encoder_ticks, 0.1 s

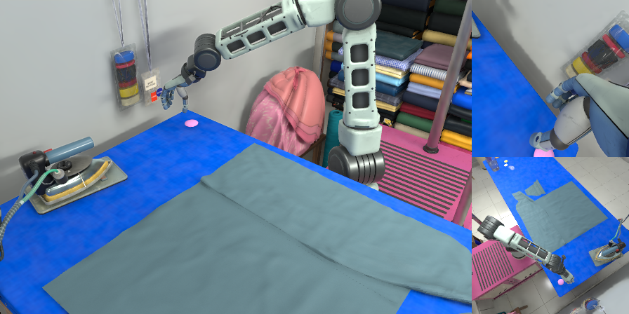R joints 123 6 64 114 -22 28 29, 517 -571 90, 5 1 -100, 29 -96 1, 48, tips 13 9 104, 18 70 105, 3 70 105, -10 70 102, -24 72 91. Camera 1341 361 742, -63 -53 -56, -64 77 0
3449,2113,2773,3343,1800,2364,2373,48,13,9,104,18,70,105,3,70,105,-10,70,102,-24,72,91

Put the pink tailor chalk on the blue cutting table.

3569,2106,2833,3387,1868,2318,2238,48,13,9,104,17,70,105,4,71,105,-10,70,102,-24,72,91
